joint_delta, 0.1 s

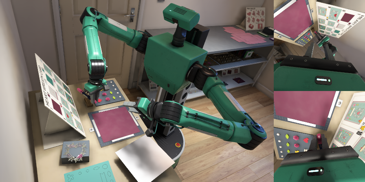R joints 119 24 -119 99 -68 70 -32, 588 -91 937, 5 0 -100, 99 11 5, 15. L joints 89 59 -75 105 133 -55 76, 585 161 1080, 13 -87 -47, 56 -33 76, 38. Torso joints 525. Base. Camera 1056 575 1666, -61 -50 -62, -71 69 14

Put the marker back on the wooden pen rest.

R498500483487517496626485
